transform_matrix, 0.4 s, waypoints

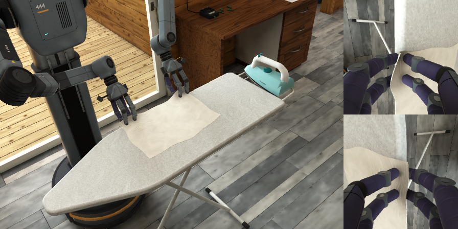R 403 109 891, 56 0 -83, -83 0 -56, 5, tips 22 -11 176, 22 13 176, -22 12 176, -22 -13 176. L 403 418 891, 56 0 -83, 83 0 56, 5, tips 22 12 176, 22 -11 177, -22 -14 176, -22 12 177. Camera 1505 -376 1865, -65 42 -63, 60 80 -8
right matrix: -0.001 -0.829 0.559 0.403 -1.000 0.000 -0.001 0.109 0.001 -0.559 -0.829 0.891; gripper: 0.005; thumb: 0.022 -0.011 0.176; index: 0.022 0.013 0.176; middle: -0.022 0.012 0.176; ring: -0.022 -0.013 0.176
left matrix: 0.000 0.829 0.560 0.403 1.000 -0.002 0.004 0.418 0.005 0.560 -0.829 0.891; gripper: 0.005; thumb: 0.022 0.012 0.176; index: 0.022 -0.011 0.177; middle: -0.022 -0.014 0.176; ring: -0.022 0.012 0.177

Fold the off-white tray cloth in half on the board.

right matrix: -0.001 -0.829 0.559 0.400 -1.000 0.000 -0.001 0.109 0.001 -0.559 -0.829 0.893; gripper: 0.000; thumb: 0.022 -0.008 0.176; index: 0.022 0.004 0.176; middle: -0.022 0.004 0.176; ring: -0.022 -0.005 0.176
left matrix: 0.000 0.829 0.560 0.400 1.000 -0.002 0.004 0.417 0.004 0.560 -0.829 0.893; gripper: 0.000; thumb: 0.022 0.004 0.176; index: 0.022 -0.001 0.176; middle: -0.022 -0.005 0.176; ring: -0.022 0.002 0.175
